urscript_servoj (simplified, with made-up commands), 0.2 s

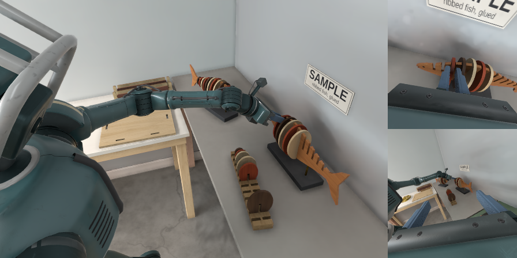R joints -11 48 57 107 -48 88 -45, 333 -407 316, 53 84 -8, 84 -53 -2, 110. L joints 72 35 -70 76 40 -47 -138, 724 197 159, 82 -12 -55, -14 -99 0, 13. Torso joints 299. Base. Camera 204 -372 681, 27 75 -60, 91 -40 -8
right: servoj([-0.1942, 0.8408, 0.9996, 1.8746, -0.8459, 1.5408, -0.7916])
right: rq_move(0)
left: servoj([1.2526, 0.6087, -1.2279, 1.3269, 0.6897, -0.8270, -2.4104])
left: rq_move(224)
set_torso([0.299])
set_base([0.000, 0.000, 0.0000])

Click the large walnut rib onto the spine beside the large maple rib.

left: servoj([1.2840, 0.6467, -1.2150, 1.4343, 0.7049, -0.9100, -2.3860])
